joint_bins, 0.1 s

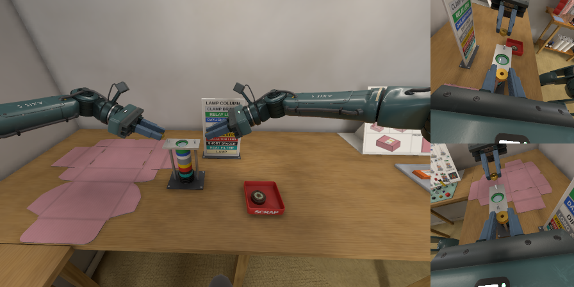R joints 108 25 -118 77 -3 44 -83, 547 31 200, 0 89 -45, 100 1 0, 23. L joints 105 52 -111 76 -16 68 -85, 535 187 202, 1 -89 -46, -100 -1 0, 23. Torso joints 353. Base. Camera 117 2 450, 83 2 -56, 3 -100 0

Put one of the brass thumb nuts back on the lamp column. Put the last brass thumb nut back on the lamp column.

128 123 129 129 128 123 131 32 128 127 129 130 127 125 130 32 128 128 128 128
